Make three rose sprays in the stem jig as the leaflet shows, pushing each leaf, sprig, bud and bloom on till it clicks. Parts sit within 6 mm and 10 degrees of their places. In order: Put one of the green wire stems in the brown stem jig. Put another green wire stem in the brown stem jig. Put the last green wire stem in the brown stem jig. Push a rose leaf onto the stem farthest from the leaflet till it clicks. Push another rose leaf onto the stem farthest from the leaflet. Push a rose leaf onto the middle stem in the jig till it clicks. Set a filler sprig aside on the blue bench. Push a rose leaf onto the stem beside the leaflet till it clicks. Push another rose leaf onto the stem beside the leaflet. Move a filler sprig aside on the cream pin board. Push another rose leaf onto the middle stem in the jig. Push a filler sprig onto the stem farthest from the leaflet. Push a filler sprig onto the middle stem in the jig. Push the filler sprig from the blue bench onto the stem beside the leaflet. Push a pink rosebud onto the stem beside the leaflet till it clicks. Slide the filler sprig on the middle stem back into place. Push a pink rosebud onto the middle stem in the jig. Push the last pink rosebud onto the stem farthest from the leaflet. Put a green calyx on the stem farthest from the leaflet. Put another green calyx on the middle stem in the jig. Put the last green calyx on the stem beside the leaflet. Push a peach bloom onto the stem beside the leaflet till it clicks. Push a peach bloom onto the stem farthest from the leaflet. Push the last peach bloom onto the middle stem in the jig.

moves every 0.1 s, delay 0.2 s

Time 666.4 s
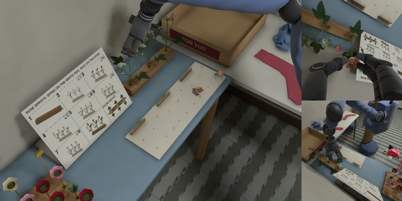C552 R478727496463593505473495404023t500477676i515521677m485523678e618653466

R501496499
R501494499
R502493499
R502494499
R501495499
hold
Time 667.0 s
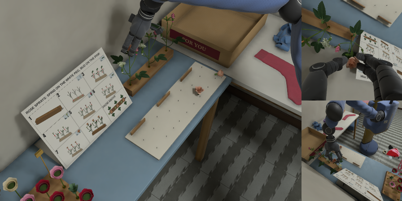C552 R478725496463593505473495404023t500477676i515521677m485523677e618652466

hold
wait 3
R502499499
R502500499
R501502500
R501503500
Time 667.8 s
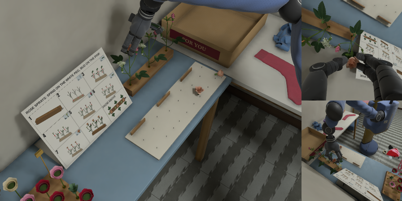C552 R478725496463593505473495404023t500477676i515521677m485523677e618652466

R501503499
R502501499
hold
hold
Rm500496499
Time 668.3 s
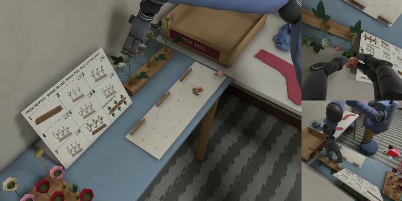C552 R478727496463593505473495404022t500477676i515521677m485522678e618653466

hold
Ri500499500m500497500
Rt500501500m500499500
Rt500499500i500501500m500501500
Rt500498500i500502500m500503500
Rt500496500i500504500m500504500
Rt500495500i500505500m500505500
Rt500487501i500513501m500512500
Rt500486500i500514501m500513500
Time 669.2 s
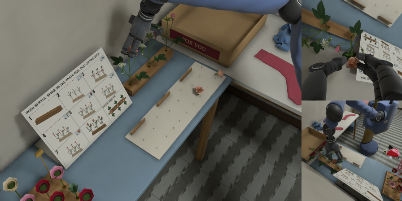C552 R478727497463593505473495404028t500474676i515523677m485526678e618653466

Rt500489500i500512501
hold
hold
hold
Ri500501500
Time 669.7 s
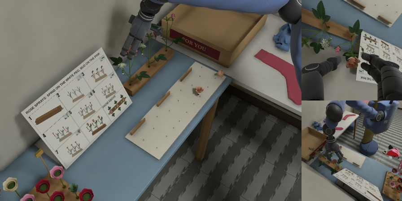C552 R478727496463593505473495404058t500459676i515539678m485539678e618653466

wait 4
R501496499
R501493499
R501486499
R503481499
R509483498
R518489498e512496500
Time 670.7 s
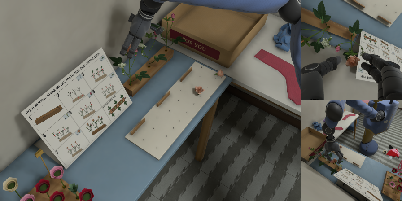C552 R478723496463593505473495404058t500459676i515539678m485539678e618651465

R530503497e526499503
R540516495501500500500e537506508
R546524494e543513511
R549525494
R550525493500500499500
